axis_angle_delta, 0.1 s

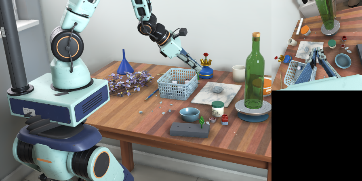R 467 -298 189, 45 -53 -72, -88 -42 -23, 4. Base. Camera -1011 -832 745, 81 45 -38, 46 -88 -7

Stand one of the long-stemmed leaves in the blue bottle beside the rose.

position: 5.6 0.5 1.3; rotation: -0.04 -0.30 0.95 10.5; gripper: 0.0
base: 0.0 0.0 0.0
